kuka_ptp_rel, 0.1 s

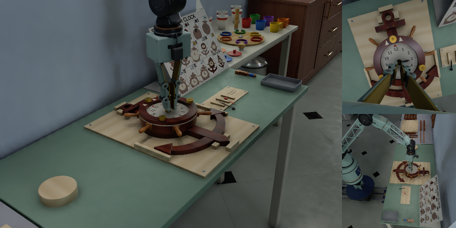R joints 2 43 90 0 47 -159, 881 -31 90, 0 0 -100, -38 -92 0, 11. Torso joints 38. Base. Camera 175 898 657, 53 -71 -46, -80 -60 -1

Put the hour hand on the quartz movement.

PTP_REL {A1 0.00, A2 0.15, A3 0.01, A4 0.00, A5 -0.14, A6 0.00}
GRIP(0.3)
